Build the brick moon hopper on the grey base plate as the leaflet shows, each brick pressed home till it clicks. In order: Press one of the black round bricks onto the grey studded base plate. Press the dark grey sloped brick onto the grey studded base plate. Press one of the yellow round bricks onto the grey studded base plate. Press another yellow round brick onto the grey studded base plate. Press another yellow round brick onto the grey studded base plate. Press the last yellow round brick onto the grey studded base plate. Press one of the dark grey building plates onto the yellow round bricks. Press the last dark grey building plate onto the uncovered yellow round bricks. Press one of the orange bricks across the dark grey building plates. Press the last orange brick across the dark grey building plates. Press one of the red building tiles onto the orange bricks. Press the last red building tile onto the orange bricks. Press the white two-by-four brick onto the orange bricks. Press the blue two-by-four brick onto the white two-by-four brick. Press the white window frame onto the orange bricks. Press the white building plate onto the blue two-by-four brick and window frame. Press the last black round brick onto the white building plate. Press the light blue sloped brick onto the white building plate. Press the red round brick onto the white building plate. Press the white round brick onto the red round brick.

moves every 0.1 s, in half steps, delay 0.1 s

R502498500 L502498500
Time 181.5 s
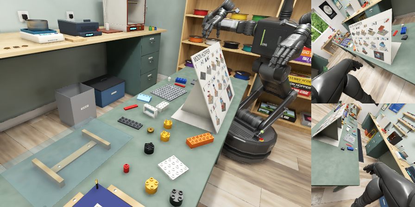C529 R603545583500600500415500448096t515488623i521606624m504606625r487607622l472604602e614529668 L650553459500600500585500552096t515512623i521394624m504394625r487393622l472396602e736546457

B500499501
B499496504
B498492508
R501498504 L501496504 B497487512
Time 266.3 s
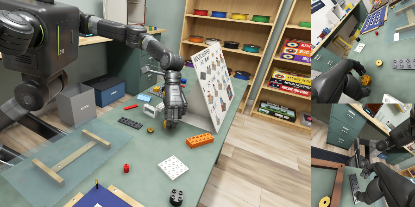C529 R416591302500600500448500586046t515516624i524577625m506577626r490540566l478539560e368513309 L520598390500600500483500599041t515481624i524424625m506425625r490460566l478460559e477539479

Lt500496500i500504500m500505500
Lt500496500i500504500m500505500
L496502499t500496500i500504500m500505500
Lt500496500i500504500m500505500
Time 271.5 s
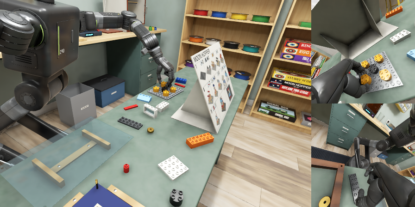C529 R417592302500600500448500586024t516520606i516575608m506543574r490540566l479539560e369513309 L519595477500600500409500542024t515472624i524432625m506434625r490457556l478459551e457528554

R501544496 L496512497
R500546498
R498542498t500502500i500497500
R498532498t501504500i501495500
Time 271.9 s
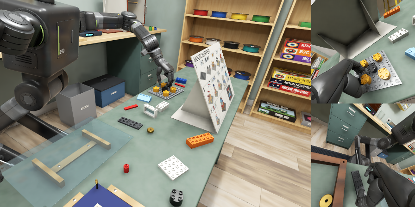C529 R417599302500600500449500586024t516520606i516575608m506543574r490540566l479539560e372515308 L519597477500600500410500544024t515472624i524432625m506434625r490457556l478459551e457529554

R498522498
Ri501495500
R498506500i500495500
Rt500502500i500495500
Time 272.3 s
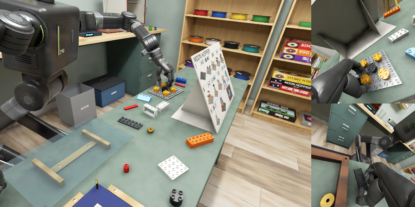C529 R417604302500600500449500586018t517523606i517569608m506543574r490540566l479539560e374516307 L519597477500600500410500544024t515472624i524432625m506434625r490457556l478459551e457529554

Rt500503500i500495500
Rt499500500i500499500l500500499
Rt500502499i501497498m500500498r500500498l500500498
Rt500503499m500500497r500500497l501500497
Rt501504499i501496499m500500497r500500497
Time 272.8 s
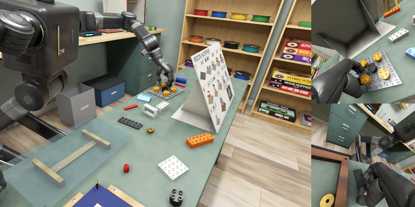C529 R417604302500600500449500586016t517524606i518566608m506543573r490540565l479539559e374516307 L519597477500600500410500544024t515472624i524432625m506434625r490457556l478459551e457529554

Rt500504499m500500497r500500497l501501497 L498502500
Rm500500497r500500497
Ri500495498m500500497r500500497l500500498
Rm500500497r500500497l500500498 L498506498
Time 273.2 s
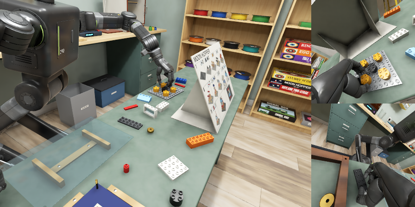C529 R417603302500600500449500586015t517525607i518567608m506543569r490540562l479540555e374516307 L519597477500600500410500544024t515472624i524432625m506434625r490457556l478459551e457529554

L498510498
Rm500501498r500501498l500501498 L498516498
L498520500
L498522500
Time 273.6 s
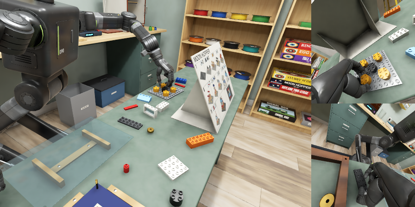C529 R417603302500600500449500586015t517525607i517567608m506544566r490541559l479540553e374516307 L519598477500600500410500544023t515472624i524433625m506435625r490457556l478459551e457529554

Rm500501499r499501499l500501499 L498524500
L498526500
Lt503477492
L496524499
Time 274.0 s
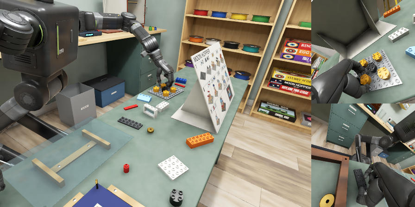C529 R417603302500600500449500586016t517525607i517567608m506545565r490542558l478541552e374516307 L519598477500600499410501544023t515473624i524433625m506436624r490457556l478459551e457530553

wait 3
L496512499t501488497i499505499m500505498e500498500
L496504499t500500501i500501500m500501500
L496502499t500501500i500499500m500499500
Lt500501500i500498500m500498500
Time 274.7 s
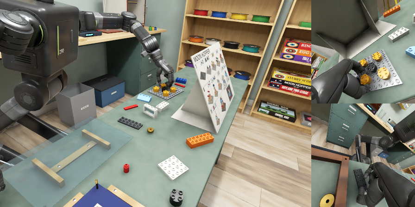C529 R417603302499600500449500586016t517525607i517567608m506545565r490542558l478541552e374516307 L519598477500600500410500544025t515474624i524433625m506436624r490457556l478459551e458529553

L494500499t500501499i500498500m500497500
Lt500502500i500497500m500497500
L496494497t500509500i500491500m500489500r500502504l500501503
L498488498t500508501m500490501r500501503
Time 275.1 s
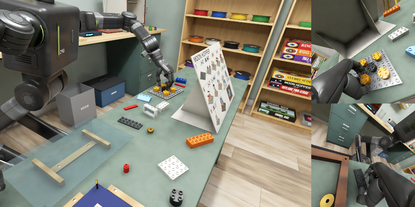C529 R417603302500600500449500586016t517525607i517567608m506545565r490542558l478541552e374516307 L519598478499600500410500544029t515476624i525430625m506432624r490457556l478459551e457529553

L498478498i499495501r500502507l501502506
L496472497
L497474495r500500504l500500503
L496482497r500500502l500500502
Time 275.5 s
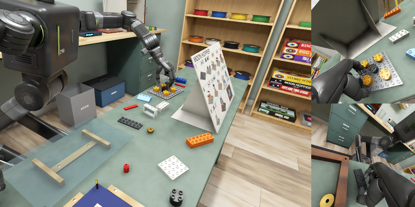C529 R417603302500600500449500586016t517525607i517567608m506545565r490542558l478541552e374516307 L519594478500600500410500544046t515484624i524422626m506423625r490459562l478461557e457527554

L496494497m501500500r500500502
hold
Ll501500501
Lr500501501
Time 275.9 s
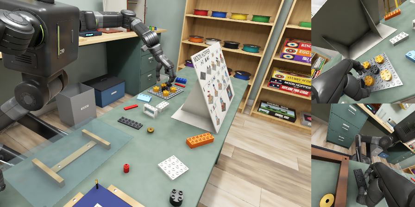C529 R417603302500600500449500586016t517525607i517567608m506545565r490542558l478541552e374516307 L519592478500600500410500544046t515484625i524423626m507423625r490459565l479461559e456526554

hold
Lt501501500i500499500m500501500
Lt500507501i498492501m499509497
Lt500517501i495481501m498526480
Lt500523499i493477498m499532460
Lt500521497i494482496m501520460
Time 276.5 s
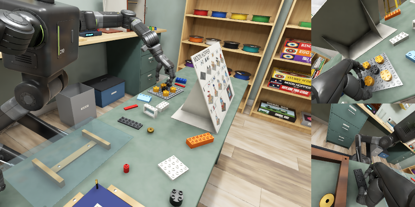C529 R417603302500600500449500586016t517525607i517567608m506545565r490542558l478541552e374516307 L519592477500600500410500544055t515496626i520408627m505443612r490460566l479461559e457526554

Li496490497m501507472
hold
Lm500501494
hold
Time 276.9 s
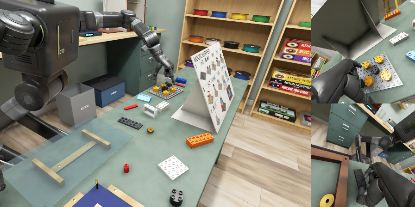C529 R417603302500600500449500586016t517525607i517567608m506545565r490542558l478541552e374516307 L519592477500600500410500544072t515512623i515394624m506456576r490460566l479461559e457526554

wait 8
L498500498
hold
hold
hold
hold
hold
R498502498 L496494499t500490502i500504502
R498496498 L493480503t500484502i500510502
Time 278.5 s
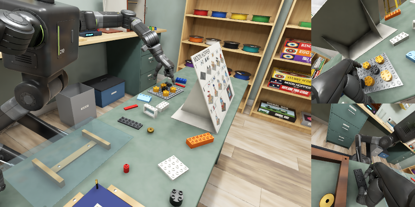C529 R417603302500600500449500586016t517525607i517567608m506545565r490542558l478541552e374516307 L519592477500600500410500544072t515512623i515394624m506456574r490460566l479461559e457526554

R500488498 L483450515t501484498i500511501
R501476504500502498500 L469422535t500488493i500513497e459464535
R512450523500510500500 L445406563t500490486i500511491
R524428545500518500500 L426410585t500490485i500512484
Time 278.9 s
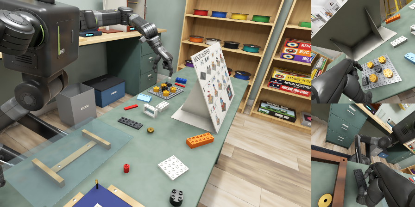C529 R418599303500600500450500587016t517525607i517567608m506545565r490542558l478541552e372515308 L515580482500600500410500544044t515492620i515411624m506456574r490460566l479461559e452522558

R546422578500528500500 L412434603t501490489i501511486
R559434605500536500500 L410462607t501494494i501505492
R570462622502542500500 L416488597i501504497
R573486627502544498500 L428504584t500499499i500499500
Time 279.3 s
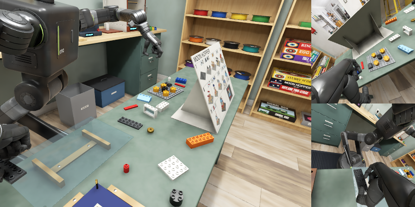C529 R428585320500600499469501595016t517525607i517567608m506545565r490542558l478541552e368512310 L498568503500600500410501543027t516482606i516423608m506457574r490460566l479461559e429521572

R575500627502544498500 L450520557t500496500i500503499m500500498r500499498l500500499
R575504627502544498500 L469530533t500500501i500501499m501500500r500499500l500500501
R574504629502546498500 L486530511t500498500i500504499m500500499r500500499l500500499
R574504629502546498500 L495522503t500501500i500501500m500500501r500500501l500500501
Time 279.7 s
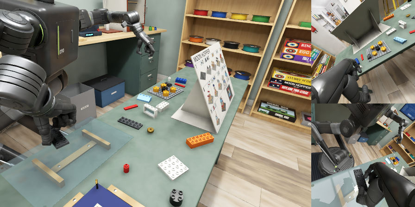C529 R442584346499600499498501600016t517525607i517567608m506545565r490542558l478541552e372514308 L489572513500600500410500544024t516480606i516425607m506457573r490459565l479461559e411527578

R574504631502546498500 Lt500501500
R572504628502546498500
R572504628501546496500 L497500495
R574504629501544496500
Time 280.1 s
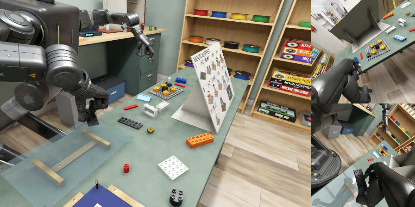C529 R457584372498600499529501596016t517525607i517567608m506545565r490542558l478541552e386522304 L489574514500600500410500544024t516480606i516426607m506456574r490460566l478461560e410528578

R574502629503544496500e671606522
R576500631503546496500e688602547
R576500631501546496500
R576502631500546498500
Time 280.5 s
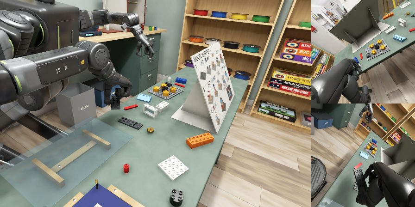C529 R472584398499600500557501582016t517525607i517567608m506545565r490542558l478541552e415540306 L489574514500600500410500544024t516481606i516426607m506456574r490460566l478461560e410528578

R576502631500546498500
R574502631500544498500
R576502633501546496500
R572502630498546498500e622518669
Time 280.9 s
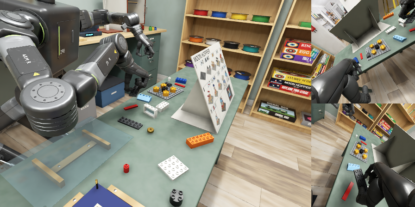C529 R488584424499600500579501561016t517525607i517567608m506545565r490542558l478541552e448554328 L489574514500600500410500544024t516481606i516426607m506456574r490460566l478461560e410528578

R572502630498544498500e602504675
R574502631498544498500e581496679
R572504628500544498500e560494679
R569502624500542498500e541486675
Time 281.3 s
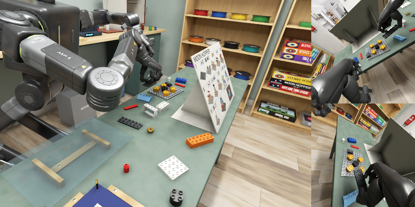C529 R503584450499600500594501534016t517525607i517567608m506545565r490542558l478541552e468556359 L489574514500600500410500544024t516481606i516426607m506456574r490460566l478461560e410528578

R556510601498534498500e522486649
R540520575498526498500e507490618
R520538541499516496500
R509552518
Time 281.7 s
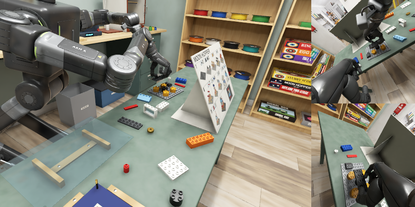C529 R513586469499600500599501512016t517525607i517567608m506545565r490542558l478541552e473554386 L489574514500600500410500544024t516481606i516426607m506456574r490460566l478461560e410528578

R500550502
R498534498
R496516497
hold
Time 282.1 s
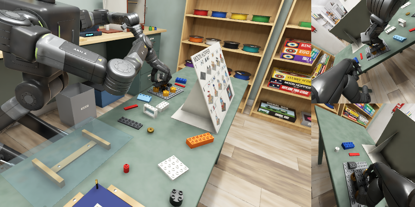C529 R514594470500600500599500510016t517525607i517567608m506545565r490542558l478541552e472558389 L489574514500600500410500544024t516481606i516426607m506456574r490460566l478461560e410527578

hold
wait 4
R498498498
hold
hold
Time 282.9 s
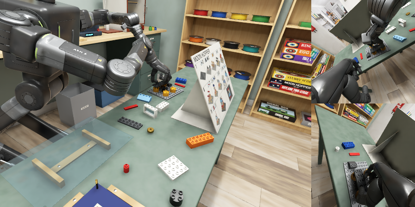C529 R514594470501600500599499511016t517525607i517567608m506545565r490542558l478541552e472558388 L489574514500600500410500544024t516481606i516426607m506456574r490460566l478461560e410527578

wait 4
R496506497502498502500
R495510497504498503500
R495512495
R496510497
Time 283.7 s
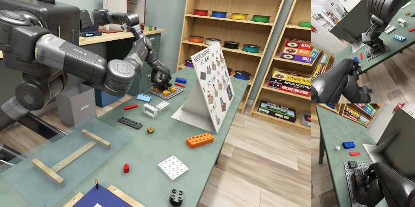C529 R514595470499600501599501511016t517525607i517567608m506545565r490542558l478541552e471559388 L489574514500600500410500544024t516481606i516426607m506456574r490460566l478461560e410527578

R498508498
hold
hold
L498502498
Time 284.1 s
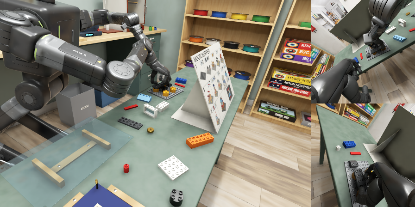C529 R514596470499600501599500511016t517525607i517567608m506545565r490542558l478541552e471560388 L489574514500600500410500544024t516481606i516426607m506456574r490460566l478461560e410527578

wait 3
R496508497
R496514497
R496518497t500503497i501495499r500501499
R496522497
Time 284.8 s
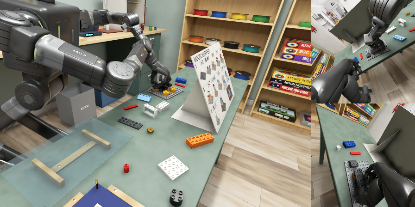C529 R514596470500600501599500511016t517525607i517567607m506545565r490542558l478541552e471560388 L489574514500600500410500544024t516481606i516426607m506456574r490460566l478461560e410527578

R498526498
R498530498
R498532498t500503500i501494499
R498534498
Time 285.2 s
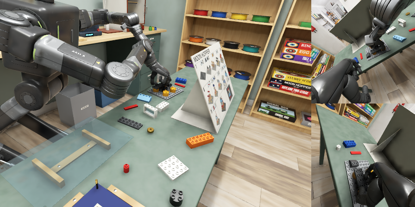C529 R514598470500600502599500511016t517525605i517568607m506545565r490542557l478541552e471561388 L489574514500600500410500544024t516481606i516426607m506456574r490460566l478461560e410527578

hold
hold
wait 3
R498516498t500501500i500497500
R498504498t500501500i500499500
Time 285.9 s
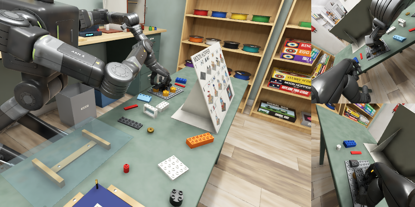C529 R514598470500600502599500511016t517525605i517568606m506545565r490542557l478541552e470561388 L489574514500600500410500544024t516481606i516426607m506456574r490460566l478461560e410527578

R498502498t500499500i500501500
R496500497t500498500i500502500
Rt500497500i500503500e504490513
R495498495
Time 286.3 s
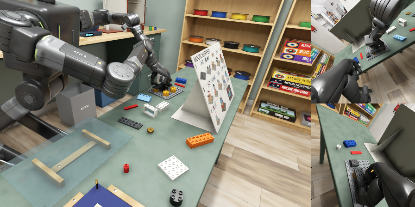C529 R514598471499600501599501511018t517524605i517568606m506545565r490542557l478541552e471561388 L489574514500600500410500544024t516481606i516426607m506456574r490460566l478461560e410528578

R497490495t499498500
R495478493t499497500i499503500m500500501r500500501l500500501
R491446476i499503501m500499505r500500503l500500503
R483414450500502500500t500498501m500500506r500500504 L497502495
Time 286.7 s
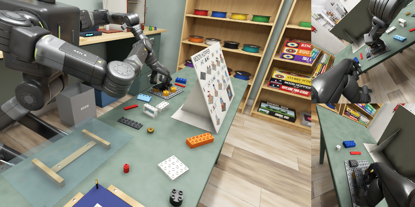C529 R514596470499600501599501511022t516521605i517571606m506545565r490542557l478541552e471559387 L489574514500600500410500544024t516481606i516426607m506456574r490460566l478461560e410528578

R472384415500504500500m500500506r500500504l501498505e516446448 L496500487
R461368386500506500500m500499505r500497504l500499503e519402416 L497500475500504500500
R453360364500508500500i500501500r500498504e509378394 L495500442500510500500
R448368359500510500500r500499503l500500502e490360384 L493502409500516500500
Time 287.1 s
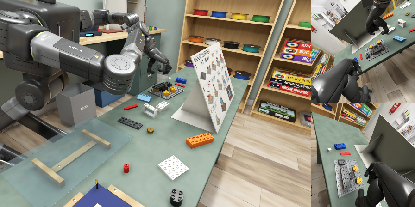C529 R509575455500600501600500509025t516519606i516574607m506544572r490541563l478540557e474549374 L489574512500600500410500544024t516481606i516426607m506456574r490460566l478461560e411527578

R446402359500510502500e470386386 L491502378502522500500e598470470
R446434359498510502500r500500501e451410384 L493502360500526500500e617466456
R444466361500508502500e439452388 L493500350500528498500e625466437
R442488360500508502500l501499501e428484392 L491502349500528500500e623474426
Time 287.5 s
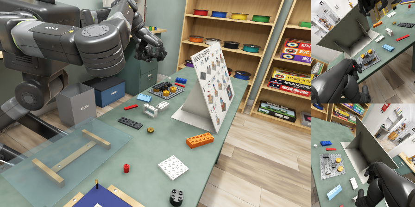C529 R499553428501600501600499503025t516519606i516575607m506543574r490540565l478540559e468526347 L488574490500600500417500556024t516481606i516426607m506456574r490460566l478461560e430521572

R440500362500508502500e417504396 L489502349500528500500e617480411
R437502363500510502500e403508401 L491502349498528500500e609486403
R435502365500510502500e388510407 L489502349498530500500e598490395
R435502365500508502500e370510413 L489502349498530500500e586494386
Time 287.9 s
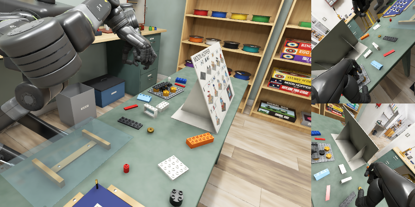C529 R488552400501600501600499497025t517519606i516575607m506543574r490540566l479539560e448525323 L487574461500600501430499571024t516481606i516426607m506456574r490460566l478461560e455516554

R435502367500508502500e355508427 L491500351500528500500e574498384
R432502368500508502500 L491502351500526500500e562500380
R432502370500510502500 L490502353498528500500e549506377
R430502368500510500500 L490502353498528498500e538510379
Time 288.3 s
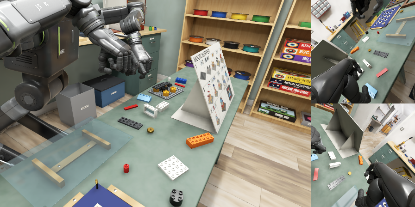C529 R475552374500600501600500491025t517519606i516575607m506543574r490540566l479539560e414527306 L486574431499600501445499584024t516481606i516426607m506456574r490460566l478461560e472513528

R428504368500510500500 L492502356498528498500e528516379
R426504367500508500500 L491508362498526500500e519522385
R424502371500508500500 L494524387498522500500e510530408
R423502373498508502500 L496548418498516500500
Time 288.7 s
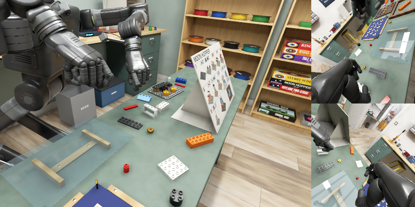C529 R461552348500600501599500485025t516519606i516575607m506543574r490540566l479539560e372527306 L484574402500600500463499593024t516481606i516426607m506456574r490460566l478461560e479515501

R423502375498510502500 L498570457
R420502376498508500500 L499580484
R417502374498508500500e438528545 L500568498500500498500
R417502375500508500500e461532533 L498540498
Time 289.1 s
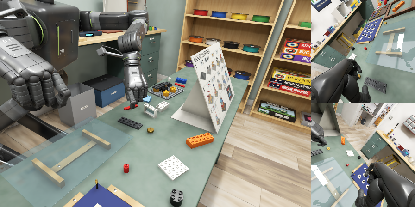C529 R446551323500600501598500478025t516519606i516575607m506543574r490540566l479539560e346530319 L484586391499600500469500595024t516481606i516426607m506456574r490460566l478461560e479524490

R417504375500510502500e473524525 L498518498
R414506379500508502500e480510520
R413508381498508502500e485508515
R411518383498508500500e489508512
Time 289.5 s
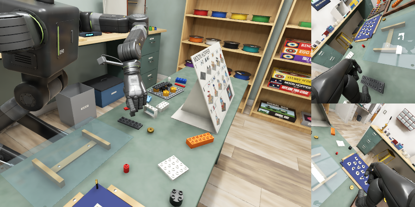C529 R429552299500600501596500473025t516519606i516575607m506543574r490540566l479539560e338537327 L484591390500600500470500595024t516481606i516426607m506456574r490460566l478461560e480527489

R408550380498510502500e492516511
R407582382498510502500
R410616386498508500500
R416634398498508500500
